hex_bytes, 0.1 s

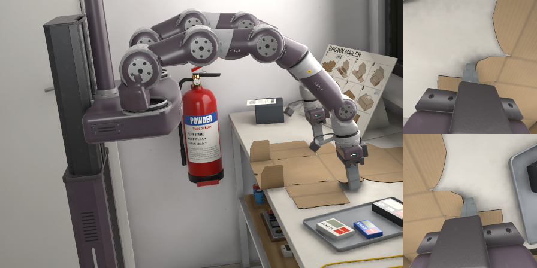R 358 656 1489, 12 99 1, 5 0 -100, 0. L 335 656 1872, 12 99 1, 5 0 -100, 0. Base. Camera 676, -3 30 95, 100 10 0

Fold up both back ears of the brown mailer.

8037D07B0800800800FED80582E7B7800800800FED800800800
